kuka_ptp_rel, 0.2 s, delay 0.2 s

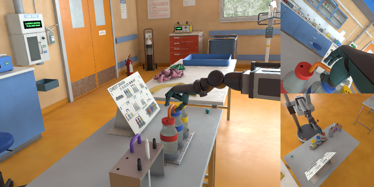R joints 3 88 10 23 -27 -24, 723 19 985, 44 9 -89, 89 10 45, 34, tips 15 25 122, 23 74 123, 5 73 124, -9 32 78, -18 32 70. Torso joints 627. Base. Camera 228 927 1374, 57 -77 -30, -82 -58 -6

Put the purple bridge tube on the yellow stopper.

PTP_REL {A1 -2.92, A2 1.75, A3 -0.4, A4 -5.91, A5 -1.84, A6 6.42}
GRIP(36.2)
SET_index({index_x 0.4, index_y -1.0, index_z 0.0})
SET_middle({middle_x 1.1, middle_y -0.1, middle_z -0.3})
